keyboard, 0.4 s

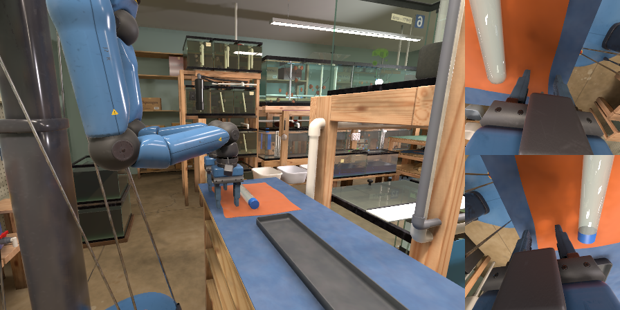R -16 291 694, 0 100 0, 97 0 25, 50. L -58 292 849, 0 100 0, -97 1 -25, 50. Base. Camera 314, 0 19 98, 100 0 0

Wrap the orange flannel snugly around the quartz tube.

R> f9 L> a1 f9
